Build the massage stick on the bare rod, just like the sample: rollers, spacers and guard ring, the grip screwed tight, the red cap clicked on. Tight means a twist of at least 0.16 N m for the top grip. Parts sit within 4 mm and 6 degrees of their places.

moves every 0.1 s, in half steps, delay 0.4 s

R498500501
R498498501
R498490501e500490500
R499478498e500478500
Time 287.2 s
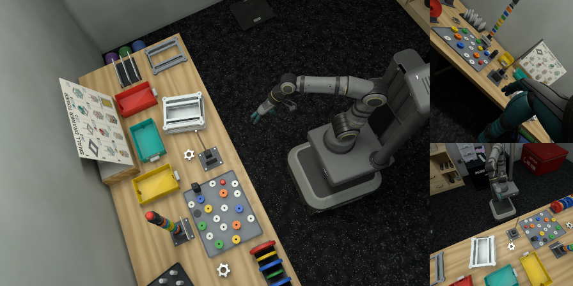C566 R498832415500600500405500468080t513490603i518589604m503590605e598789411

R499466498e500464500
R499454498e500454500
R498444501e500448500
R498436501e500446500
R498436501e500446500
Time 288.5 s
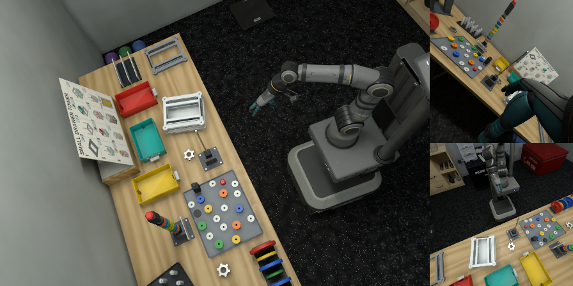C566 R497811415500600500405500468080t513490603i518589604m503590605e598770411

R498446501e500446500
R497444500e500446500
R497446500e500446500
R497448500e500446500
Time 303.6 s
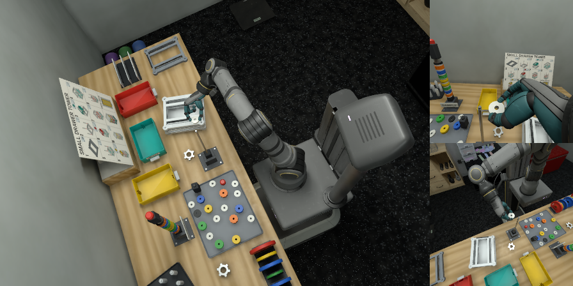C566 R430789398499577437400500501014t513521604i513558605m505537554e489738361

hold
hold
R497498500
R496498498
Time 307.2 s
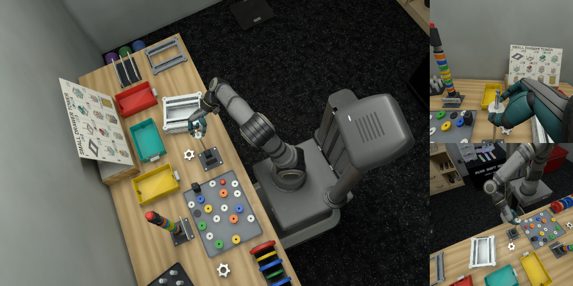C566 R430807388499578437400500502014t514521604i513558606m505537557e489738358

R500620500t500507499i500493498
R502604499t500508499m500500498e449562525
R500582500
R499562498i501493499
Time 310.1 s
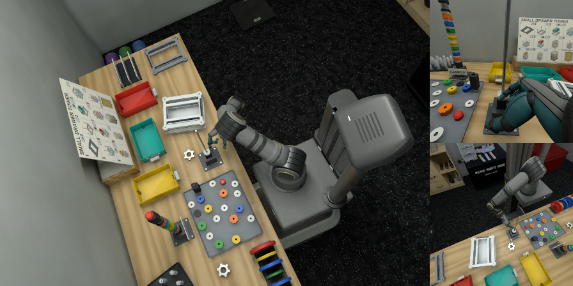C566 R443851391504574433400500494030t513510605i512569606m505537562e467760373

R491524385499480498500
R489530400500484500500
R489538425500488500500
R491548448500492500500
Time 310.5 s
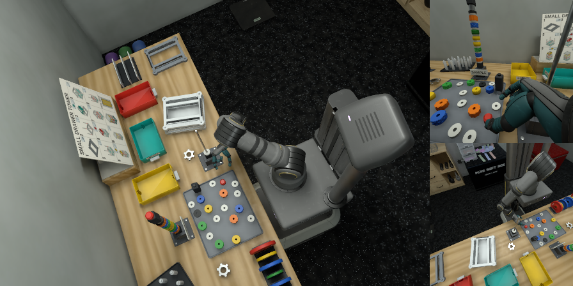C566 R448854366514571431402500480031t513509605i512569606m505537562e467757365

R493556469
R496560483
R500550493
R499536498
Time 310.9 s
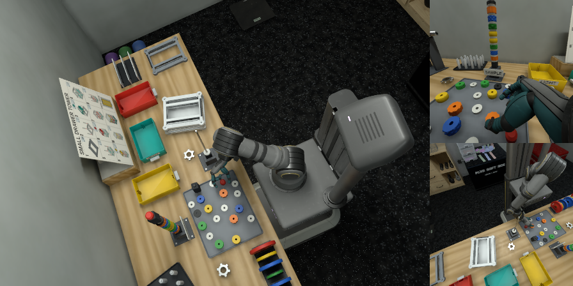C566 R447859349521571432405500470031t513509605i512569606m505537562e465757357

R500520500
hold
hold
hold
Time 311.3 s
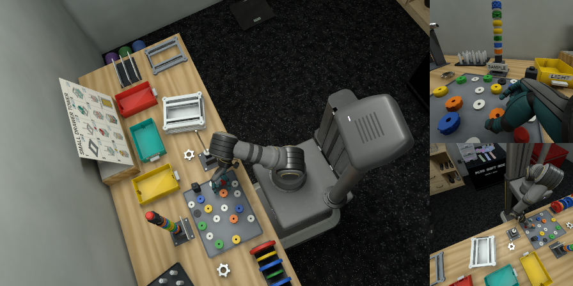C566 R446867345523570433405500468031t513509605i512569606m505537562e460765358

R496506498
R493512497
R493520497
R494524499
R496520501
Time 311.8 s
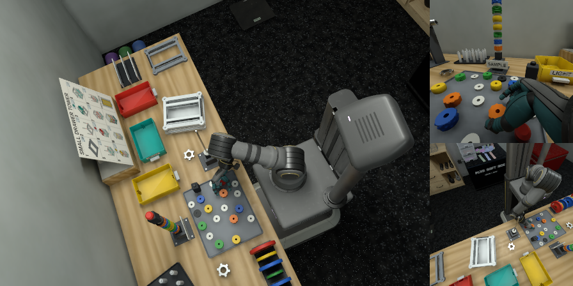C566 R446871345523571433405500468031t513509605i512569606m505537562e459767358

R498516501
hold
R500504500
hold
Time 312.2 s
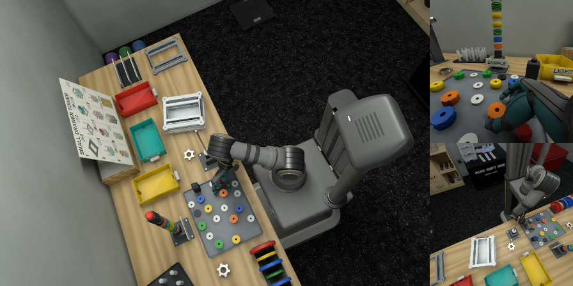C566 R445873344523570433405500468031t513509605i512569606m505537562e458770359

hold
Rt500503500i500499500
Rt500505500i500493500
Ri500490500
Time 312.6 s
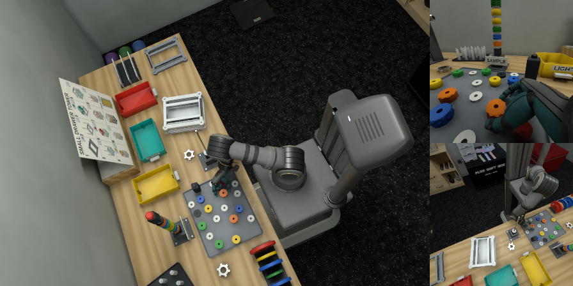C566 R445876344523570433405500468031t513509605i512569606m505537562e457772359

Rt500505500i500495500
Rt500504500i500496500
Rt500501500i500495499
Rt500505499i501490498m500500499
Rt501510498i502486497m500500497
Rt501513498i502486497
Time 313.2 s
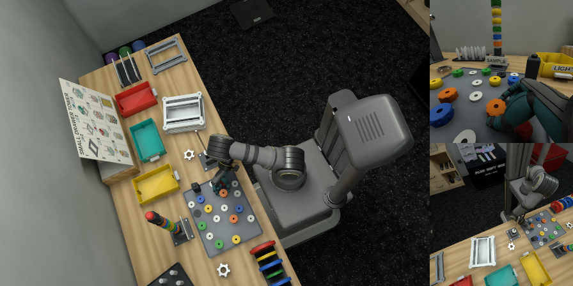C566 R445876344523571433405500468022t513514605i512562606m505537562e457772359

Rt501514498m500500497
Rm500500497
hold
Rm500500497
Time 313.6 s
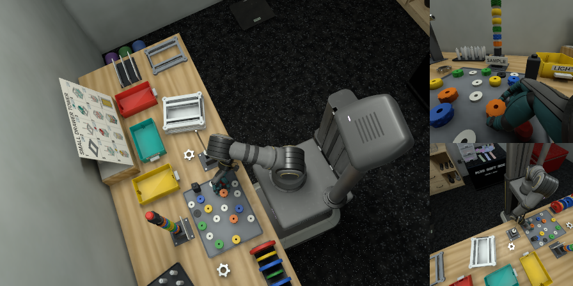C566 R445876344523571433405500468021t513514605i513559605m505537560e457772359

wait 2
R500486500m500500498
R500468500
R501440504e523448484
R502418510m500501498
R508396521500502500500
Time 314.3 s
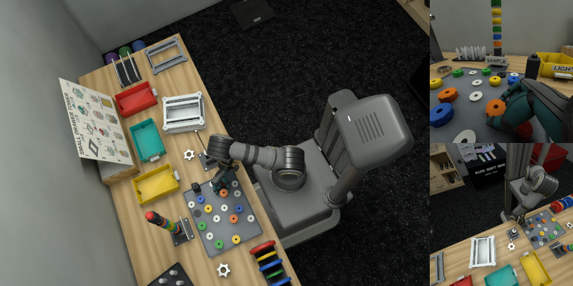C566 R445876344523571433405500468021t513514605i513559606m506537555e457772359

R512384535500504500500
R516380547500506500500
R517380556500508500500
R517382563
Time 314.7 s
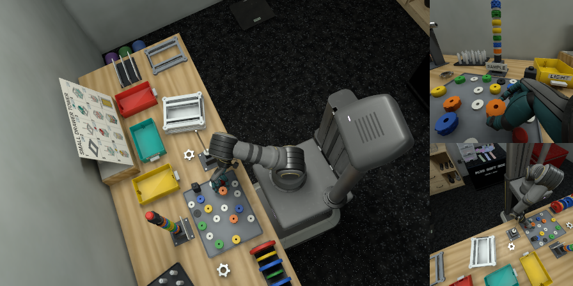C566 R445868345522571433405500468021t513514605i513559606m506537553e460764357

R517384566497506500500
R515386570497506500500
R510386574499508498500
R502388577499508498500e567468502
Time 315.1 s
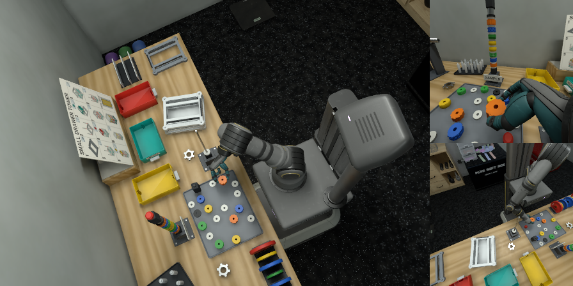C566 R448845353519571433404500472021t513514605i513559606m506538552e473748357

R495388577499508498500e553478502
R485390574499508498500e538486503
R474390572500508500500e527490503
R462390565500510500500e513494505
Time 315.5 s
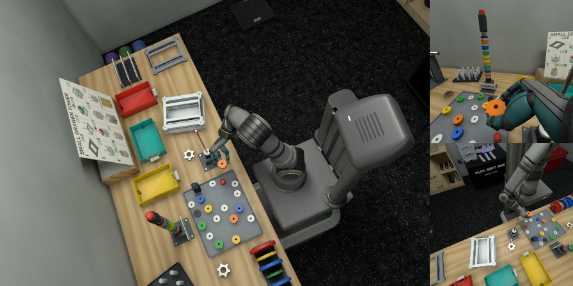C566 R450826365516571431403500476021t513514605i513559606m506538552e488738358

R451392559500514500500e502498503
R439398549500516500500
R435406540500518500500
R436420527498520501500
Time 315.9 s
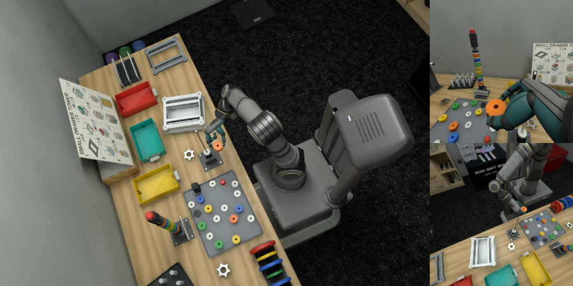C566 R448807378513571431402500481021t513514605i513559606m506538552e496735358

R442438518498520501500
R452460509498518501500
R462482505500514500500
R474510501500510500500
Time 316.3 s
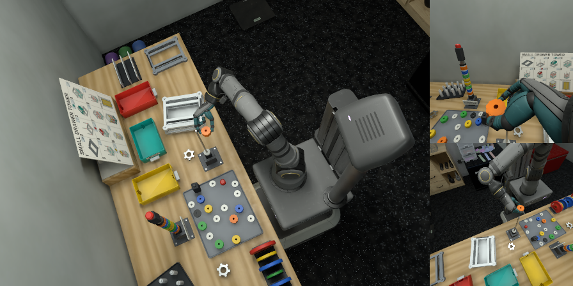C566 R438790387507571430400501490021t513514605i513559606m506538552e496735359

R484530499
R492536499500504500500
R497530500
R497518500
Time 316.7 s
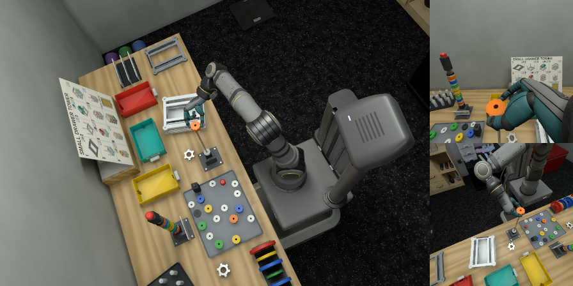C566 R430784389500571429400500500021t513514605i513559606m506538552e495735358

Rt502514497
hold
R500500500
R500500500
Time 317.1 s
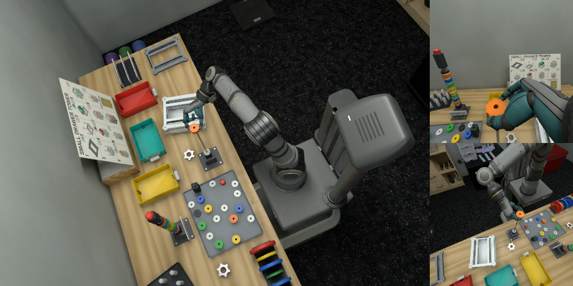C566 R429789389499571429400500502021t513514605i513559606m506538552e494736358

hold
hold
R500502500
R500506500
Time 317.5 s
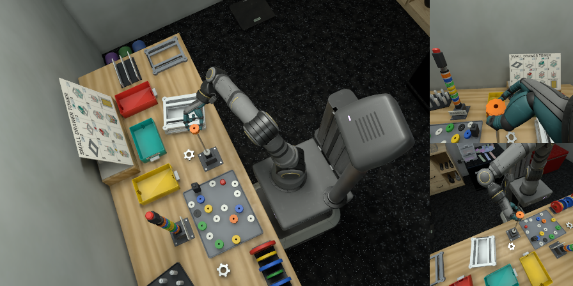C566 R429790388499571429400500502021t514515604i513559606m506538552e493736358

R500510500
R497516500
R497520500
R497526500
R500534500
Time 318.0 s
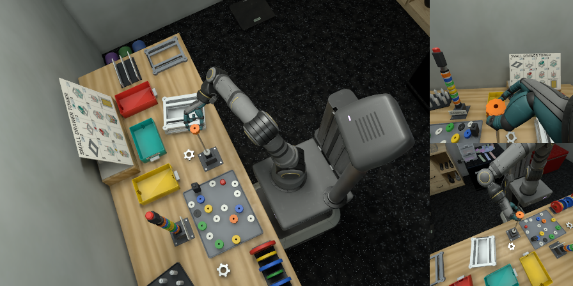C566 R429790389499571429400500502021t514515604i513559606m506538552e493736358

R500548500
R499564498
R499584498
R500604500t500513498
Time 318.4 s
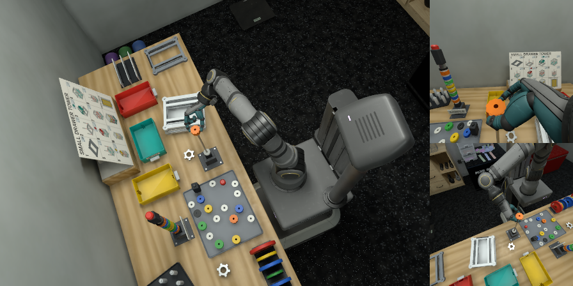C566 R429794389499571429400500502021t514515604i513559606m506538552e492736359

R500620500e435544518
R500626500
R499630498
R500630500
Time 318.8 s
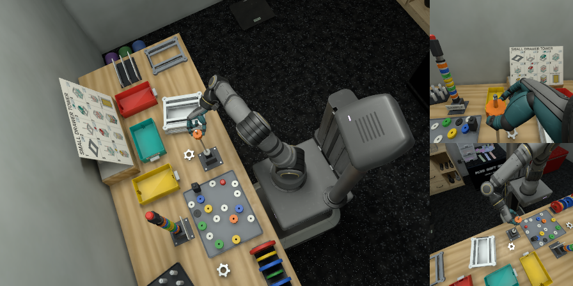C566 R429803389499571429400500502021t514515604i513559606m506538552e487739360

R500624500
R500610500
R500590500
R500570500e468548517
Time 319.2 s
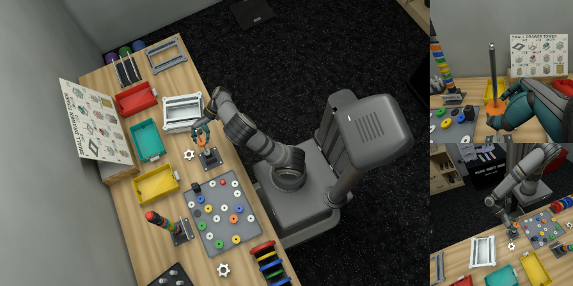C566 R429827389499571429400500502021t513515604i513559606m506538552e476747364

R500552500
R499534498
R499520498
hold
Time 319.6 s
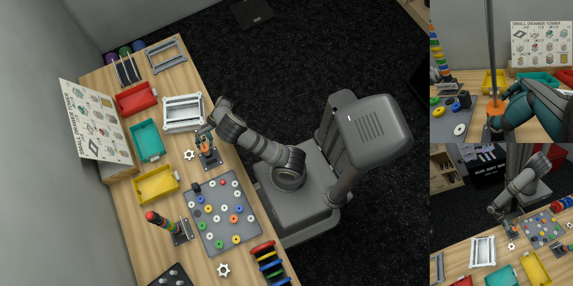C566 R429843389499571429400500502021t513515604i513559606m506538552e468757370

hold
R500500500
hold
hold
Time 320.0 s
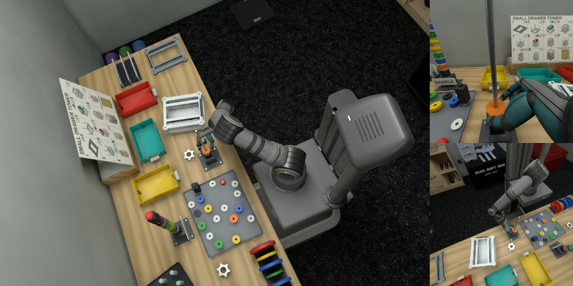C566 R429851388499571429400500502021t513515604i513559606m506538552e465762371

R500498500t501507499i501493499
R500496503t501500500i500499500
R500494514t500499500i500501500
R501492529t500498500i500501500
R503488547498500501500t499498500i500502500
R507484556498498501500t499497500i500503500
R517482549t500496500i500508500m500499504
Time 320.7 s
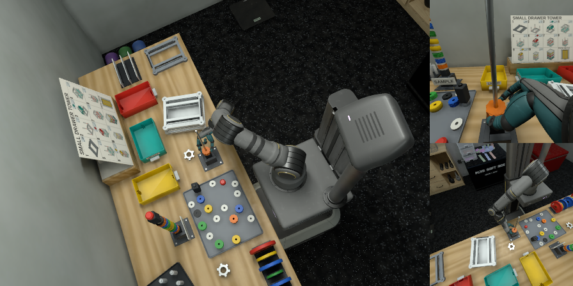C566 R429851389499571429400500502022t513514604i513560606m506538552e465762371

R529482531498496501500t500498500m500499505
R543482502497492500500t500501500i500504499m500500505
R556484476497488500500t500501500m500500505
R566490444496482498500m500500505
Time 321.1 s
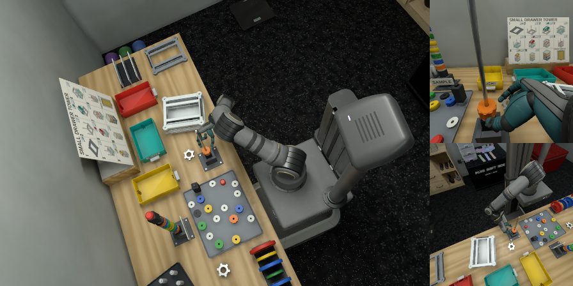C566 R430849395499570429400500502026t513511605i513562606m506538552e465764375

R569498418494478499500e504476471
R561506394494474499500e501476460
R549514381496474501500m500500501e499478452
R533520372497472500500e498480448
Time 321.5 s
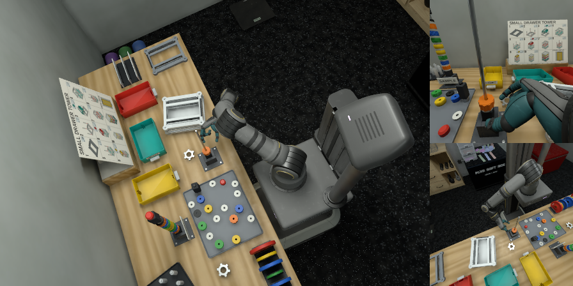C566 R436846397501570428400500498030t513510605i513568605m506537558e467762377

R520522367499472498500e496482445
R510526364500472500500e495484440
R503526364502474499500e497488439
R497528366503474500500e497492439
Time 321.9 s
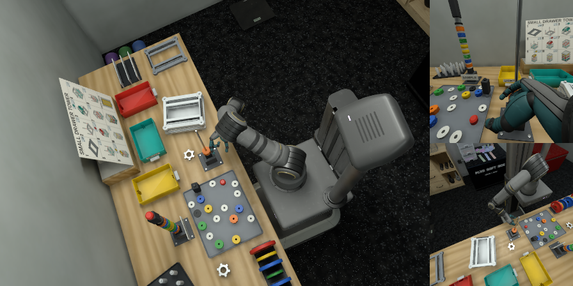C566 R446846384509568427401500487030t513510605i513568605m506537562e468758371

R491528368503474500500e497496439
R488532377504476502500e494502443
R487536390504480502500e491510448
R489544415504486502500
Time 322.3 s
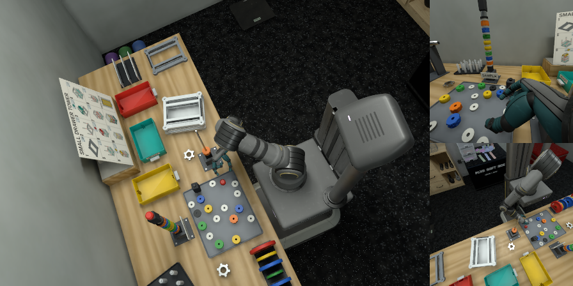C566 R449850362521568429404500472029t513510605i513568605m506537562e467755361

R491552438504490502500
R494558463
R495560479
R499552491500498500500
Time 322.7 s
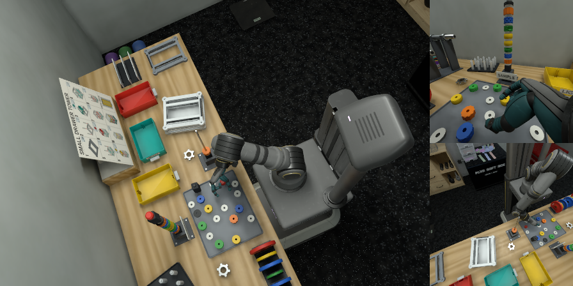C566 R447857338531569435410500457029t513510605i513568605m506537562e466755351

R498538497
R499520498500500500500
R498508501
hold
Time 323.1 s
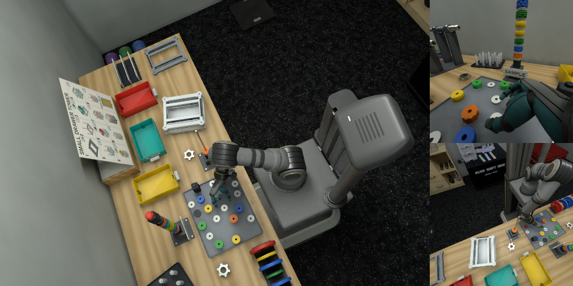C566 R446866330534571438412500452029t513510605i513568605m506537562e461762348

hold
hold
R497506495t500503500i500497500
R493516490i500496500
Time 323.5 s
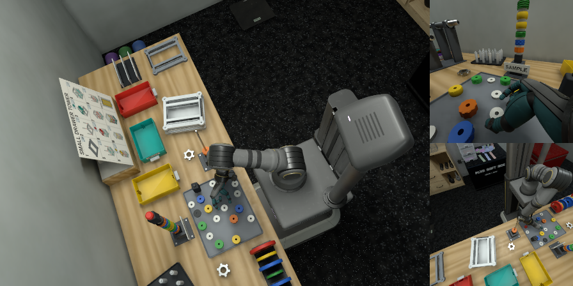C566 R446871329534570438412500452029t513510605i513568605m506537562e459766349

R493526490t500508499i500492500m500500498
R494530492t500501500i500499500m499500500
R498528497m500500501
R499522498
Rt500499500
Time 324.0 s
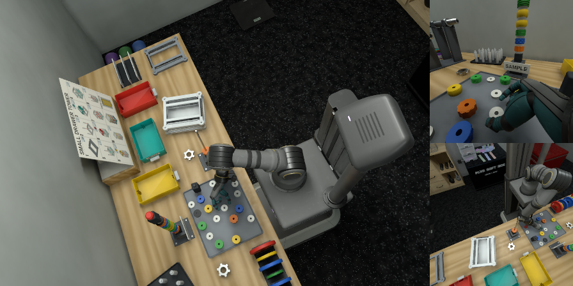C566 R445873328534571438412500452026t513513605i513565605m506537562e458767348

hold
hold
hold
Rt499500500
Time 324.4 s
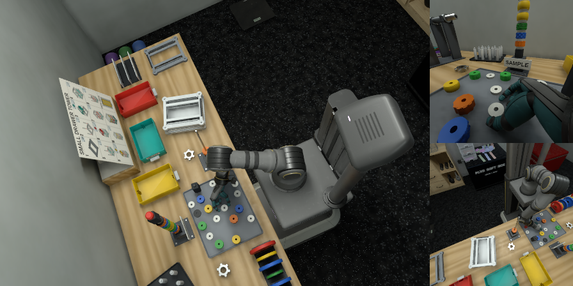C566 R445877328534571438412500452024t513514605i513565605m505537563e456771349

Rt499505500i500496500
hold
Ri500496500
Rt499505500i500496500
Ri500496500
Rt499505500i500496500
Rt499502500i500499500
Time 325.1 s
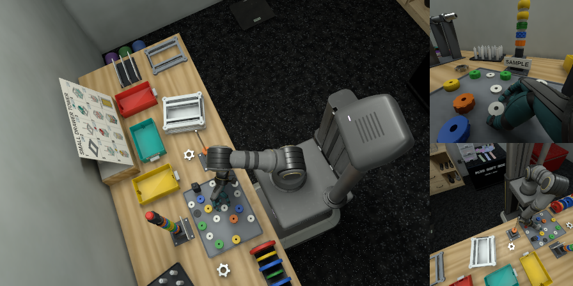C566 R445877328534571438412500452021t513515605i513563605m506537563e456772349

Rt500506499i501495499m500500498
Rt500507498i501494499m500500497
Rt500509498i501493499
Rt499506499i500495499m500500497
Rt499504499i500496499
Rm500500497
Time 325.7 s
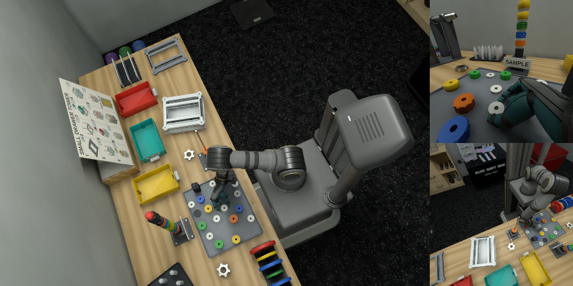C566 R445877328534571438412500452017t514518605i513560605m506537563e456772349

hold
Rm500500499
hold
R500498500
R500486500
R498466501
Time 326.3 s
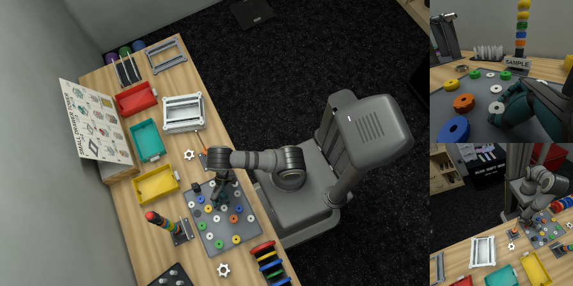C566 R445877328534571438412500452016t514519604i513559605m506537557e456772349

R501438504
R500412510
R501390519500502500500e560406495
R502376528500504500500e575400499
R502370538500506500500t501505499i500495499e587402505
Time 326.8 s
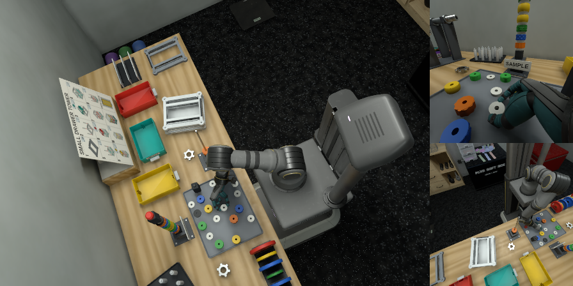C566 R445875328534571438412500452016t513519604i513559605m506537557e457770348

R501368548499506498500t501506499
R499370554499506498500t501507499i500494499m500500499
R497372558499506498500i501493499
R494376565499506498500t501507499m500500498
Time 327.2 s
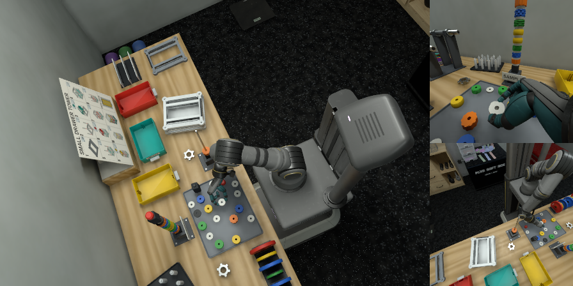C566 R445856331532571438411500454016t513519604i513559605m506537557e466755348

R490380570499508498500
R487382575499508498500
R482386579500510500500
R477390582500512500500
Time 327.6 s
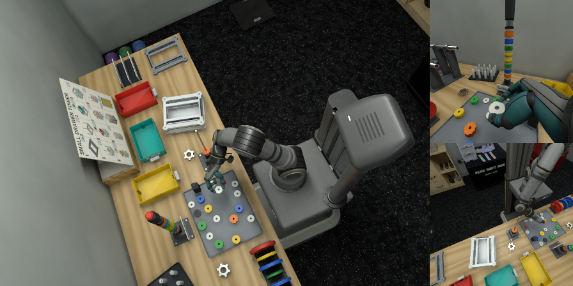C566 R445834340530571436410500457016t513520604i512559605m506537556e483740350

R470394587500514500500
R465400590499518498500
R460406593499520498500
R460412596498526501500
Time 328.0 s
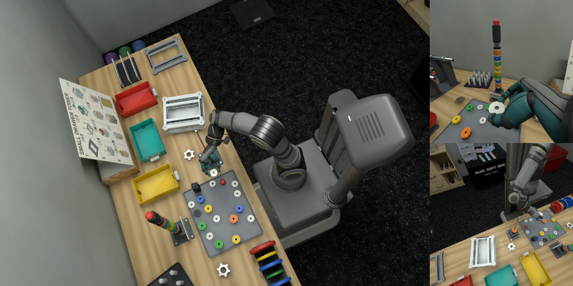C566 R443816351527571435408500461016t514520604i513559605m506537555e497734354

R458420597498530501500
R462430590500534500500
R468444581500536500500
R477466562500532500500
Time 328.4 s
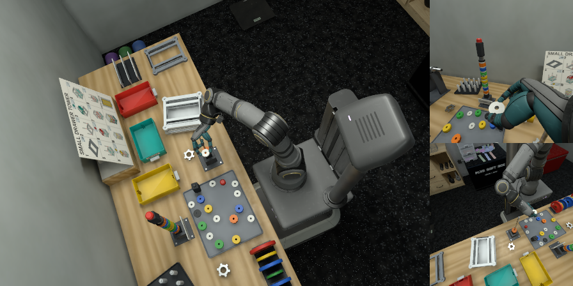C566 R438799366521571433404500471016t514520604i513559605m506537555e500733356

R485488545500526500500
R489514527500518500500t500506499i501494499
R493532515t500504499i501496499
R496538505500506500500m500500501
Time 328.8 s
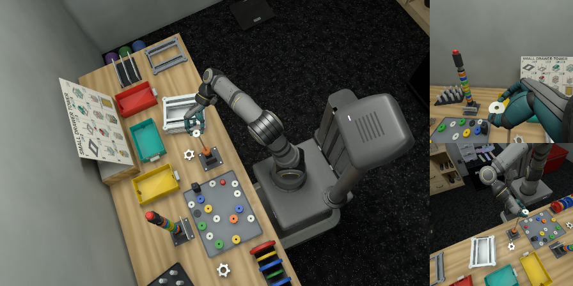C566 R432786382508571430401500489016t514520604i513559605m506537555e497734358

R498532501m500500502
R498520501
hold
hold
